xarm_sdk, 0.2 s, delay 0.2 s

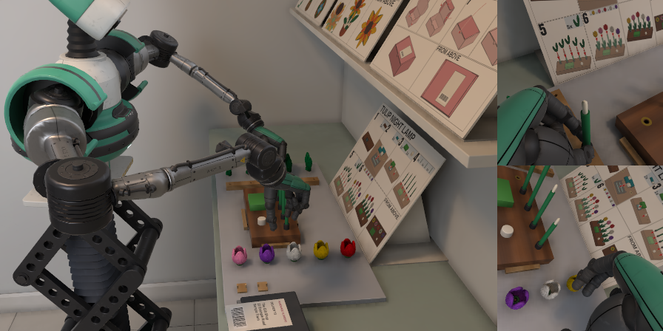R 472 -188 155, 0 0 -100, 61 79 0, 47, tips 15 16 125, 24 77 125, 6 78 126, -10 40 66, -21 39 59. L 451 268 67, -2 -52 -85, -100 5 -1, 0, tips 15 -37 124, 17 -56 125, 6 -44 69, -10 -41 61, -21 -40 55. Base. Camera 456 -1187 723, -5 91 -40, 100 4 -2
right.set_servo_cartesian([472.2, -187.7, 155.0, -179.7, -0.1, 142.1])
right.set_gripper_position(417)
right.move_thumb(15.3, 15.7, 124.6)
right.move_index(24.2, 77.4, 125.5)
right.move_middle(6.1, 78.2, 125.6)
right.move_ring(-9.7, 40.2, 66.2)
right.move_little(-21.1, 38.9, 59.3)
left.set_servo_cartesian([450.8, 267.9, 66.6, -179.6, -31.6, -92.8])
left.set_gripper_position(0)
left.move_thumb(15.4, -36.8, 124.0)
left.move_index(16.8, -55.6, 125.0)
left.move_middle(6.3, -43.7, 68.8)
left.move_ring(-9.9, -40.7, 60.7)
left.move_little(-21.0, -40.2, 54.9)
base.move(0.0, 0.0, 0.0)

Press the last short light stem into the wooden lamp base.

right.set_servo_cartesian([472.0, -187.8, 155.1, -179.8, -0.1, 142.0])
right.set_gripper_position(418)
right.move_thumb(16.0, 15.3, 124.5)
right.move_index(24.4, 77.0, 125.4)
right.move_middle(6.0, 78.8, 125.5)
right.move_ring(-9.7, 40.3, 66.0)
right.move_little(-21.0, 39.6, 58.5)
left.set_servo_cartesian([455.5, 215.3, 87.3, -179.6, -31.6, -92.9])
left.move_thumb(16.3, -47.5, 120.1)
left.move_index(18.3, -45.5, 121.2)
left.move_middle(6.3, -43.8, 64.4)
left.move_ring(-9.9, -41.2, 57.3)
left.move_little(-21.3, -41.1, 51.8)
